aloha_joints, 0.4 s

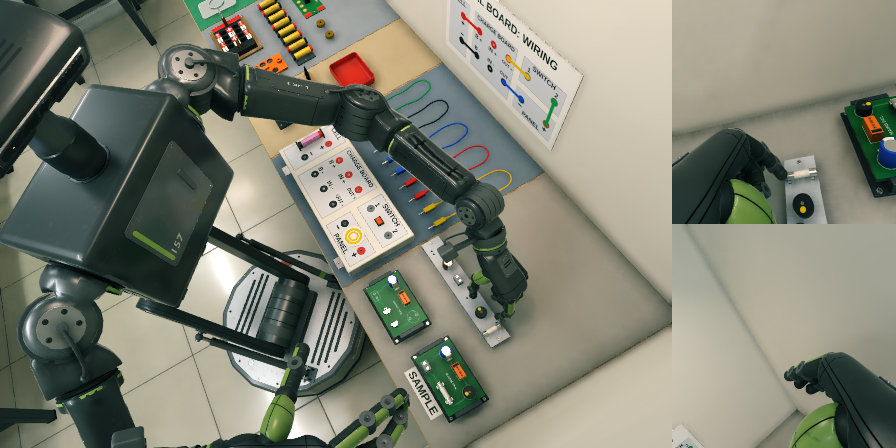R joints 46 45 -1 124 -105 74 -104, 465 -174 1278, 20 90 -39, 98 -16 13, 96, tips 15 -12 123, 21 106 124, 4 106 125, -13 107 122, -28 104 102. L joints 57 20 -62 59 75 -49 2, 611 49 855, -17 -29 -94, -87 50 0, 29, tips 15 -16 124, 15 -77 125, 6 -44 74, -10 -40 66, -21 -39 59. Torso joints 460. Camera 558 -192 1749, -30 34 -89, 94 29 -20
[1.003, 0.349, -1.073, 1.030, 1.301, -0.861, 0.031, 0.30, 0.015, -0.016, 0.124, 0.015, -0.077, 0.125, 0.006, -0.044, 0.074, -0.010, -0.040, 0.066, -0.021, -0.039, 0.059, 0.798, 0.777, -0.010, 2.156, -1.837, 1.293, -1.816, 1.00, 0.015, -0.012, 0.123, 0.021, 0.106, 0.124, 0.004, 0.106, 0.125, -0.013, 0.107, 0.122, -0.028, 0.104, 0.102, 0.460]

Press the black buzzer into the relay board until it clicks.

[0.970, 0.319, -1.077, 0.993, 1.287, -0.821, 0.009, 0.21, 0.015, -0.022, 0.124, 0.015, -0.070, 0.125, 0.006, -0.043, 0.074, -0.010, -0.040, 0.066, -0.021, -0.040, 0.059, 0.798, 0.777, -0.010, 2.156, -1.837, 1.293, -1.816, 1.00, 0.015, -0.012, 0.123, 0.021, 0.106, 0.124, 0.004, 0.106, 0.125, -0.013, 0.107, 0.122, -0.028, 0.104, 0.102, 0.460]
